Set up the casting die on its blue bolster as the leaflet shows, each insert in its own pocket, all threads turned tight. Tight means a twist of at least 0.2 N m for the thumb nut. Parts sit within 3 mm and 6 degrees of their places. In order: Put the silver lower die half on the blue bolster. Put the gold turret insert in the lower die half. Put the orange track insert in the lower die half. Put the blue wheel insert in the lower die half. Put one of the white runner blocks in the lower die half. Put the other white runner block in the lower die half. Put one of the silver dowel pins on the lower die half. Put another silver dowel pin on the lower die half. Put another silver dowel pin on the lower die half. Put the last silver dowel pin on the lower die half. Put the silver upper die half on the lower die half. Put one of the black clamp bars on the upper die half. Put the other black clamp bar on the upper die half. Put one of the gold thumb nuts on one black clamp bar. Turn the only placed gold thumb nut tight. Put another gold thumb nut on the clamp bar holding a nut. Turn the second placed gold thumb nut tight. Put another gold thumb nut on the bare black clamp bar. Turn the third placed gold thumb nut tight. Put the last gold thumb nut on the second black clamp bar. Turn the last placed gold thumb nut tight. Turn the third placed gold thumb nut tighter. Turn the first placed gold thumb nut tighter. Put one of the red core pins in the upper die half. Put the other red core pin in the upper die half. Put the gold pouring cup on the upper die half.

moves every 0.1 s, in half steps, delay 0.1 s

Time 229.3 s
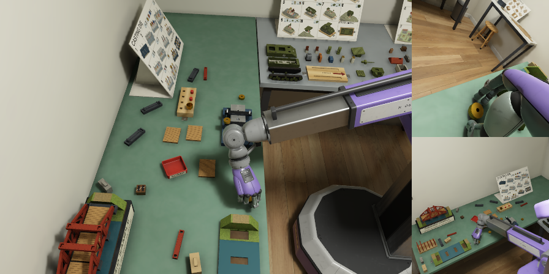C549 R539735396500600500544500410036t515522622i524573623m507573623r492531578l482532570e548679422

hold
Rt500503500i500494500m500496500
Rt500504500i500492500m500495500
Rt500504500i500492500m500495500
Rt500504500i499492499m500495500
Rt500503500i499493499m500495500
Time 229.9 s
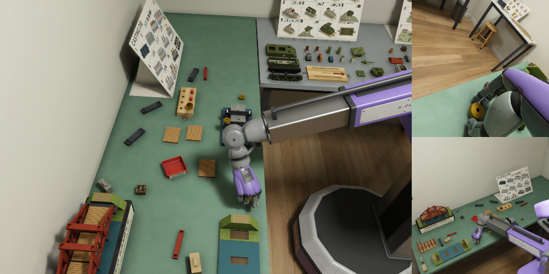C549 R539735396500600500544500410027t515525622i524566623m507569623r492531578l482532570e548679422

Rt500503500i500494499m500495500
Rt500499500i500501500m500495500
Rm500495500
Rm500497500
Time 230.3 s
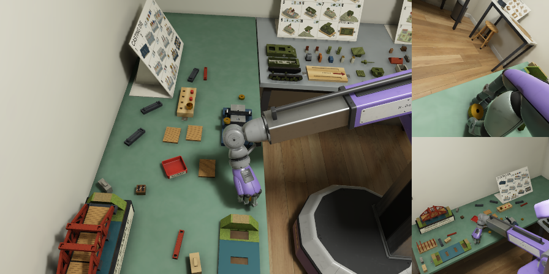C549 R539735396500600500544500410021t515526622i524562623m507563623r492531578l482532570e548679422

Rt501506499i499496499m499499499r500500499
Rt501512497i499493498m499498498r500499496l500500497
Rt501508499i500496499m500499499l501499496
R501490502i500496500m500497499r500499496
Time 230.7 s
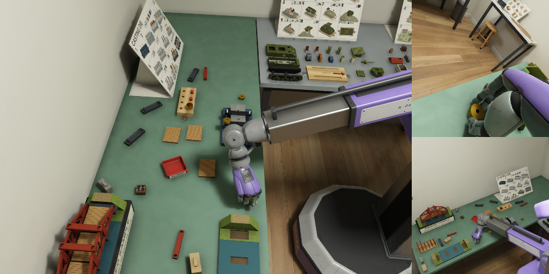C549 R539735396500600500544500410020t515527622i523561623m506562623r492531578l482532569e548679422

R502478503t501508498i499495499r500499496l501499496
R502462506m500496498r500499496l501499496
R504446512t500509497m500495498r500499496
R504432529502498499500i499494499r500499496l501500496
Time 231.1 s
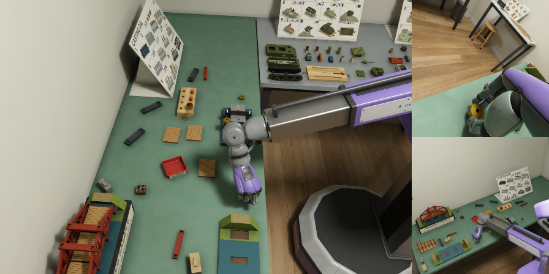C549 R539732396500600500544500410019t515528622i524561623m506562623r492530573l483531564e548676423

R505422554500494500500r500499496
R509430583500490500500r500499496
R509444610500486500500t501511497r500499496l500500498
R511462629502484499500t502513497i499494499m499495498r500500496l500500498
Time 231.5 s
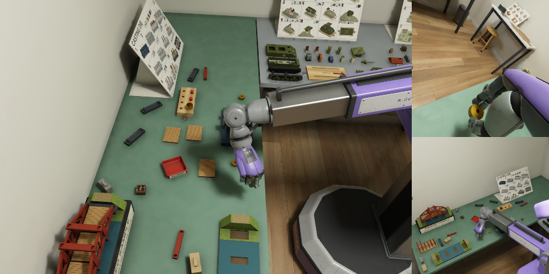C549 R540718406500600500547500412019t514527622i523561622m507562623r492529569l484531560e549664430

R512480638502484499500m499494498
R513490639502484499500r500500497
R512496640500484500500t502513496r500500497
R512498640502482499500
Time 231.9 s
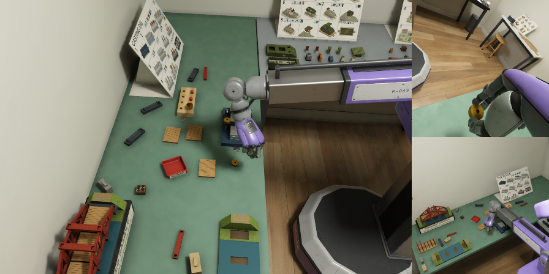C549 R542713431500600500556500417018t514528622i523560622m506561623r492528566l483531557e549660450

R512500638502484499500
R510500624502484499500
R510502607502486499500
R507504584502490499500
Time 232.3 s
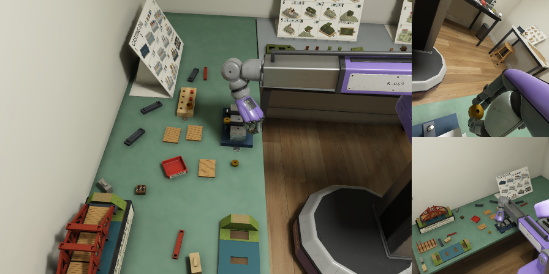C549 R544713457500600499564500423018t514528622i523561622m506561623r492528565l483531557e548660471

R506506562503492500500
R503506538
R503506518
Rt502509498i500495499m500496499
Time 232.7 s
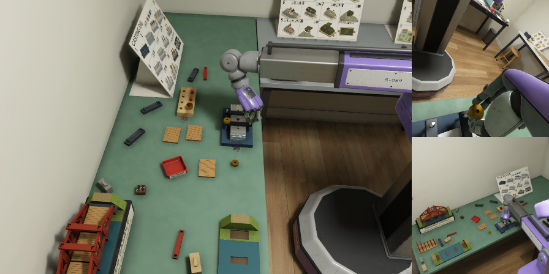C549 R545714470500600500568500427018t514528622i523561622m506561623r492528565l483531557e548661481

hold
Rr499501498
Rt501510497
hold
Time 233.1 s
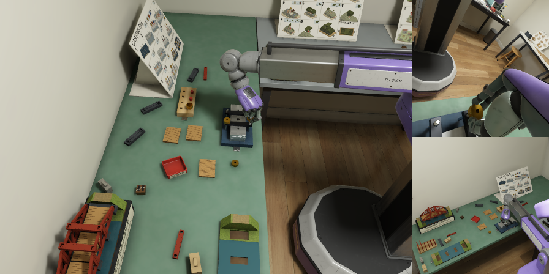C549 R545715471500600500568500427019t515527622i524560622m506561623r492528565l483531557e548661481

hold
hold
R502498499
hold
hold
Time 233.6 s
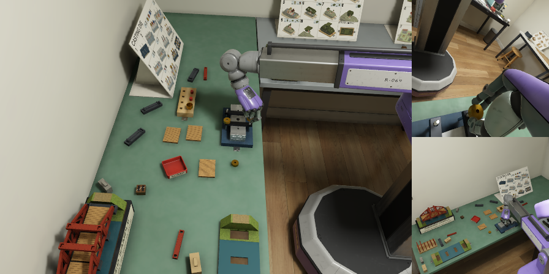C549 R545715471500600501568500427018t514527622i524560622m506562623r492529564l483531557e548661481

hold
R503502500497500500500
R504504499
R503506500497500500500
R503504500
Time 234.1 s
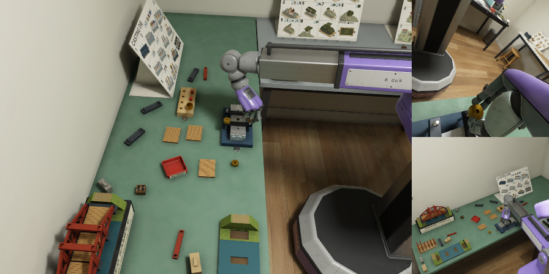C549 R545716470500600499568499427018t514527622i524560622m506562623r492529564l483531557e548662481

R503504500
R503504500
R503506500
hold
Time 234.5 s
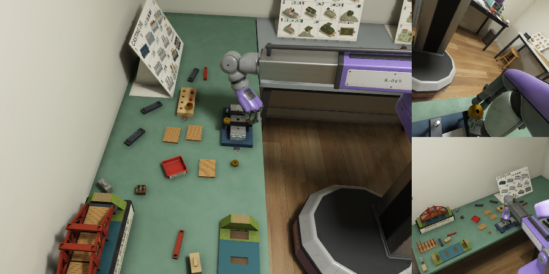C549 R546717470500600499568499427018t514527622i524560622m506562623r492529564l483531557e548663482

R500502500
hold
hold
R503498500
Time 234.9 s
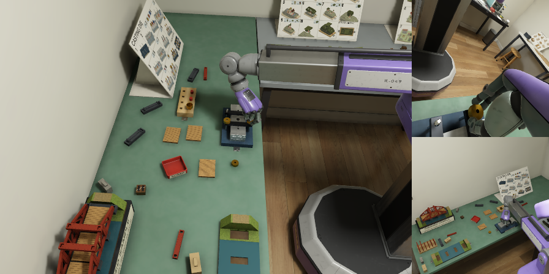C549 R545718470500600499568499427018t514527622i524560622m506562623r492529564l483531557e547664482

hold
R503500500t502511497i498494499m500495498
R503502500t503512497
R501504502
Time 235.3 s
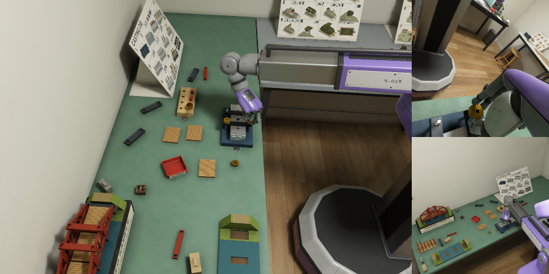C549 R546718470500600499568499427018t514527622i524560622m506562623r492529564l483531557e548664482

R501506502
R501506502500502500500
R502502499500506500500t501512497l501500500
R501500502500532500500t501513496i499493498m500495497
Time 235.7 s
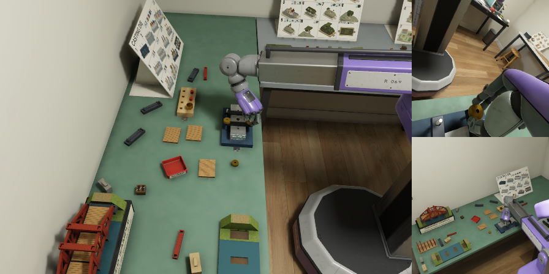C549 R546719470500600499568499427018t515528622i523561622m506561623r492529564l483531557e548665482

R500500503500574500500t501515495i499492498m500494497
R500500503501608502500t502516495m500493497
R501500502501622502500i498491498
R501500502498626501500m499491497
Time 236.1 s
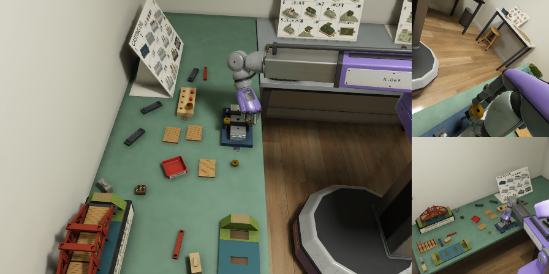C549 R545719470500600500533499406018t514529622i524561623m507562623r492529564l483531556e556665487

R501500502498626501500
R501500502500628503500
R501500502501626502500
R501500502501626502500
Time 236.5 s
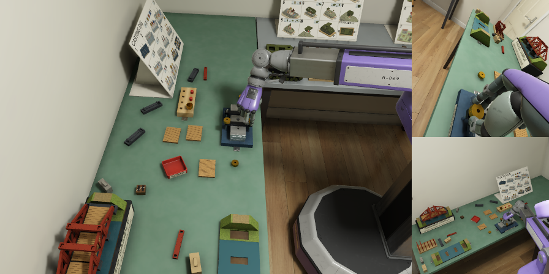C549 R545719470500600500451500413017t514529622i523560622m506562623r492529564l483531556e578664487

R501500502501626502500
R502500503502620503500
R502500503502610503500
R504500502501602502500
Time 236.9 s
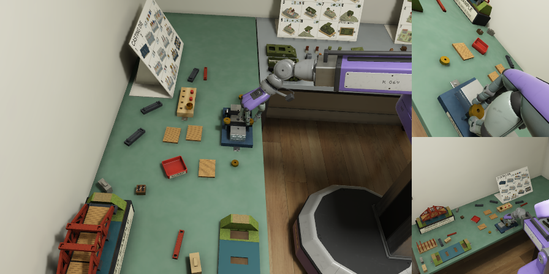C549 R545719470500600500403500477017t514529622i523561622m506562623r492529564l483531556e594663473

R503500500501600502500
R503500500503600500500
R503500500503606500500
R503500500502614499500
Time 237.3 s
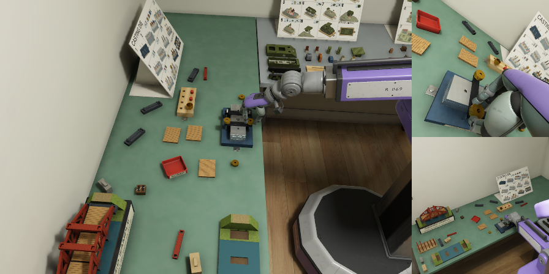C549 R545719470500600499410500544017t514529622i523561623m506562623r492529564l483531556e596663457

R504500502503622498500
R503500500503624498500
R503500500503626498500
R503500500502626499500
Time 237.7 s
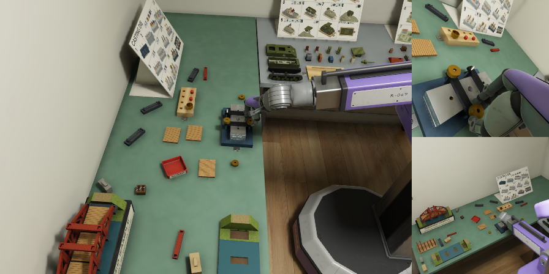C549 R545719471500600500468500595017t515529622i523561623m506562623r492529564l483531556e582664445

R503500500500626497500
R503500500500626497500
R503500500500624497500
R506500501500624497500
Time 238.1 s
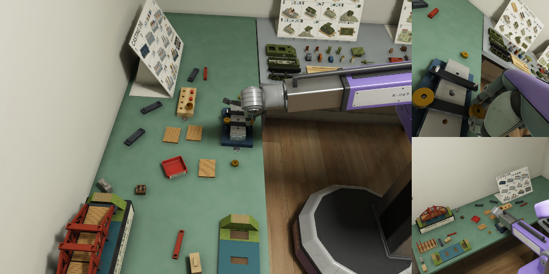C549 R545720471500600500550500587017t515529622i523561622m506562623r492529564l483531556e560665444

R506500501499600496500
R503498500498556497500
R503498500
hold
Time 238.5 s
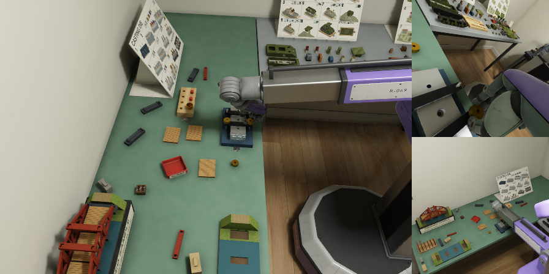C549 R546720471501600500591499541017t515528622i523560622m506561623r492529564l483531556e546665454

Rt501511497i499495499m500495498
Rt501509498i499496499m500496498r500500499
R502500499500496500500t500503499i500499499m500499499l500500501
R500500497501492502500t501500500i500501500m500501500r499500500l499500500
R500500497501490502500t500499500r499500500l501500500
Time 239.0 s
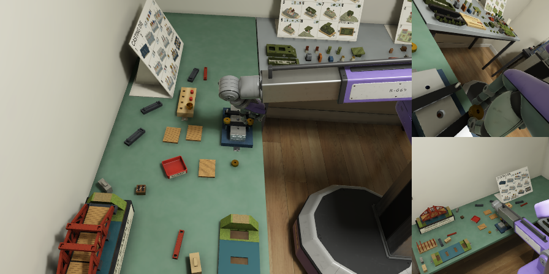C549 R546720471501600500592499539018t514527622i523560622m506562623r492529564l483531556e546665455

R502500499501482502500r500501500l501500500
R499500498498446501500t499499500i499500500m500501500r501500500l501500500
R499500498498408501500t500497500i500502500m500503500
R499498498500382500500t500495500i500508500m500508500r500500503l500500504
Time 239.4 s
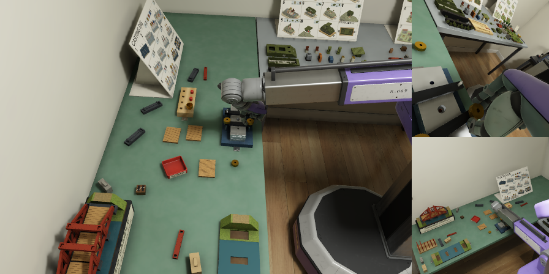C549 R545720471500600500584500554022t515526622i523563623m506563623r492529565l483531556e549665451

R500498500501376502500t500497500i500509500m500508500r499499506l500500508
R502498499501374502500t501500500i500508499m500505500r499501510l500500506
R504498499501374502500t500502500i500502500m500501500l500501509
R503498500501374502500i500498500r500502505
